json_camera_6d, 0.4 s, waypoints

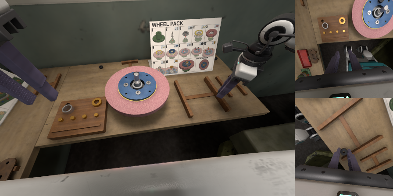R 338 -24 481, 1 58 81, 54 -69 49, 26. L -231 -5 226, 0 59 80, 98 -17 13, 35. Base. Head -5 54. Camera 482, 0 -59 -81
{"right": {"position": [0.338, -0.024, 0.481], "rotation": [-0.844, -0.433, 0.317, 0.536, -0.687, 0.491], "gripper": 0.026}, "left": {"position": [-0.231, -0.005, 0.226], "rotation": [-0.210, -0.787, 0.580, 0.978, -0.168, 0.126], "gripper": 0.035}, "base": [0.000, 0.000, 0.000], "head": [-0.095, 0.943]}

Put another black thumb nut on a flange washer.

{"right": {"position": [0.260, -0.037, 0.458], "rotation": [-0.998, 0.050, -0.042, -0.065, -0.806, 0.588], "gripper": 0.000}, "left": {"position": [-0.232, -0.005, 0.226], "rotation": [-0.210, -0.787, 0.580, 0.978, -0.169, 0.125], "gripper": 0.035}, "base": [0.000, 0.000, 0.000], "head": [-0.096, 0.943]}
